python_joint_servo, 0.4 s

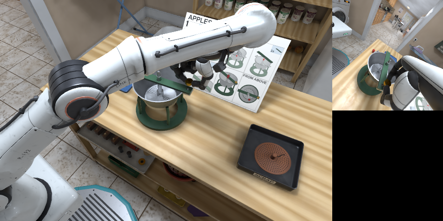R joints 28 51 40 -17 138 -167, 662 -190 201, -1 4 -100, -3 100 4, 8, tips 24 45 154, 25 85 156, 9 64 89, -14 60 80, -31 59 73. Torso joints 462. Base. Camera 212 -464 729, 46 40 -79, 62 -79 -3
arm.servo_j([0.487, 0.889, 0.698, -0.300, 2.404, -2.907])
arm.gripper.move(0.008)
arm.move_thumb(0.024, 0.045, 0.154)
arm.move_index(0.025, 0.085, 0.156)
arm.move_middle(0.009, 0.064, 0.089)
arm.move_ring(-0.014, 0.060, 0.080)
arm.move_little(-0.031, 0.059, 0.073)
torso.move(0.462)
base.move(0.000, 0.000, 0.000)

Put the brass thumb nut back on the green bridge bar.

arm.servo_j([0.489, 0.866, 0.758, -0.268, 2.348, -2.892])
arm.gripper.move(0.000)
arm.move_thumb(0.025, 0.058, 0.149)
arm.move_index(0.027, 0.072, 0.150)
arm.move_middle(0.009, 0.063, 0.089)
arm.move_little(-0.030, 0.059, 0.073)
